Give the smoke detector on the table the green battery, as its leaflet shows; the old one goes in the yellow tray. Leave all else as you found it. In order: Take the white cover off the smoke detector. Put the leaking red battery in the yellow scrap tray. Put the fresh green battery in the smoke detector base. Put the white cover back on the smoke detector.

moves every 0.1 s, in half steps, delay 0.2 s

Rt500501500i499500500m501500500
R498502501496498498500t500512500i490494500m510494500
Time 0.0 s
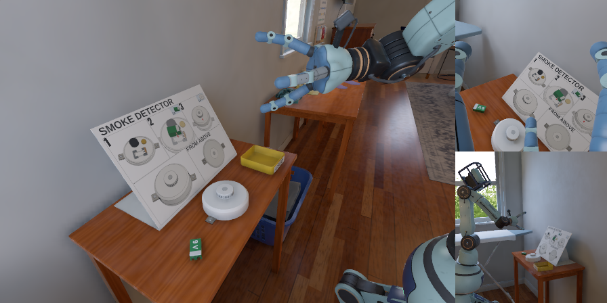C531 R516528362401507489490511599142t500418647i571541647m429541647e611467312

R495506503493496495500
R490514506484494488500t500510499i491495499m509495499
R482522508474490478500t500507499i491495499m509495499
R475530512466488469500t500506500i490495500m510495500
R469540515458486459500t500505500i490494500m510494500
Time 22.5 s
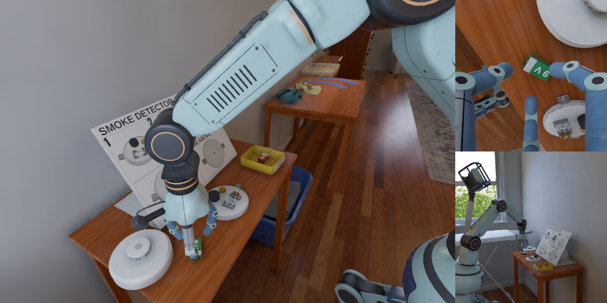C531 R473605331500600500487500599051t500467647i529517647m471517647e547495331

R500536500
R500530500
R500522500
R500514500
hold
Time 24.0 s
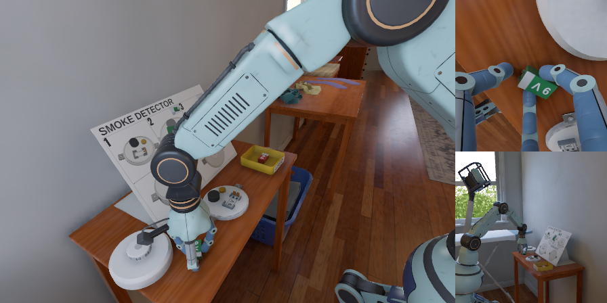C531 R473615332500600500488500599034t500467647i519508649m481508649e542500331

Rm514499496
Rm514499495
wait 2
R500490500
R501474502501498502500
R504458507501488511500
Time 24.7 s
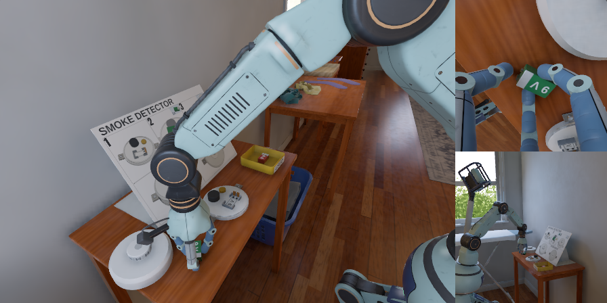C531 R473615332500600500488500599033t500467647i519507650m482506649e542500331

R511450515504476523500
R520452528510456533500
R526462538518436540500
R528472544530420536500
R530480548538410527500
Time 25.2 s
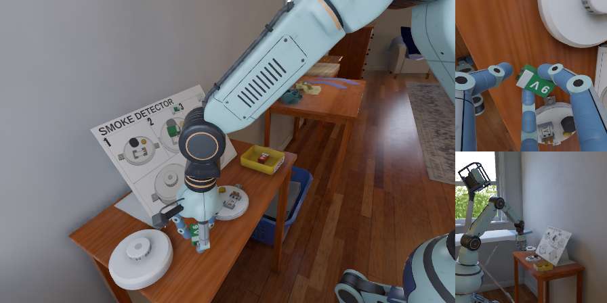C531 R476604336479598503464489593033t500467647i519507650m482506649e554489332

R531486549540408509500
R530490552542408497500
R527492551542408490500
R527494551543408487500
R527496551544408484500
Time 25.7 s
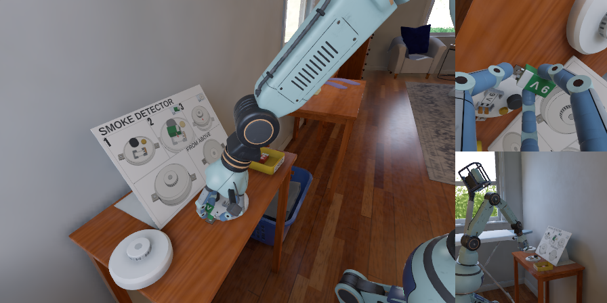C531 R483599350461591509412460525033t500467647i519507650m482506649e568480336

R528498553544406480500
R528500553539408471500
R527504551533414465500
R526512550524432466500
R522520547517448469500
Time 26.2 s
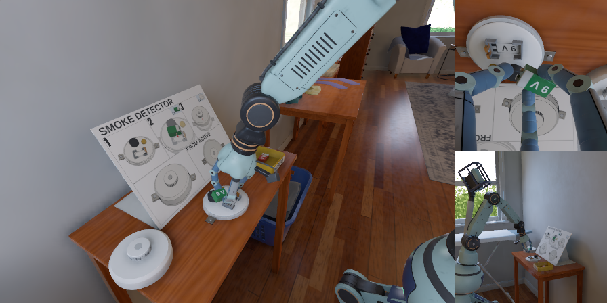C531 R491599364470594514424485436033t500467647i519507650m482506649e571479339

R515530531509468479500
R508536514505486488500
R502530503
R500518500
hold
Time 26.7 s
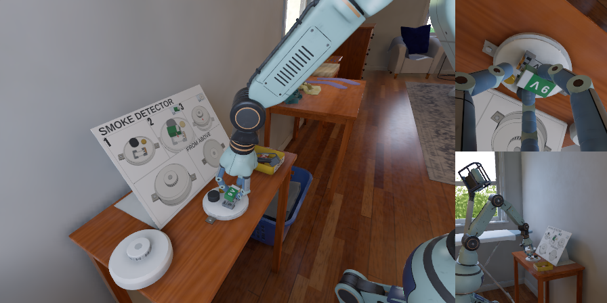C531 R496606373484597516450506414033t500467647i519507650m482506649e565483343

hold
hold
R497500499498500501500
R496500500497502499500
R498502501497502499500
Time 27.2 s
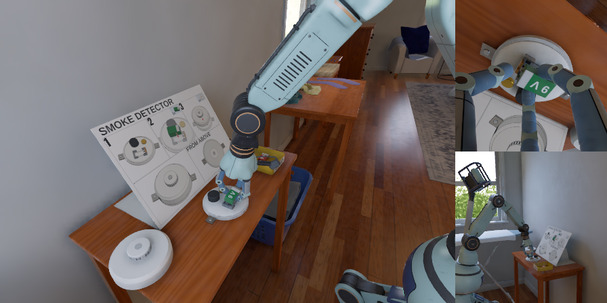C531 R496608373484597516450506414033t500467647i519507650m482506649e564484343

R500504500
R499506498
R498506497
R499506498
R500506500
